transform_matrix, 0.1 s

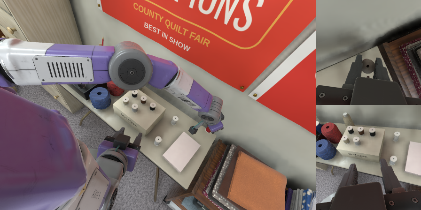R 351 107 210, 32 74 -60, 92 -39 0, 48. L 724 177 83, 49 10 -86, 20 -98 0, 26. Camera 345 -87 667, 20 55 -81, 98 -14 15
right matrix: 0.232 0.920 0.316 0.351 0.553 -0.392 0.735 0.107 0.800 0.004 -0.600 0.210; gripper: 0.048
left matrix: 0.847 0.201 0.492 0.724 0.173 -0.980 0.103 0.177 0.503 -0.002 -0.864 0.083; gripper: 0.026

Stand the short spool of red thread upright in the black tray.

right matrix: 0.233 0.920 0.315 0.351 0.553 -0.392 0.735 0.107 0.800 0.003 -0.600 0.210
left matrix: 0.812 0.344 0.472 0.715 0.296 -0.939 0.175 0.183 0.503 -0.002 -0.864 0.124; gripper: 0.021
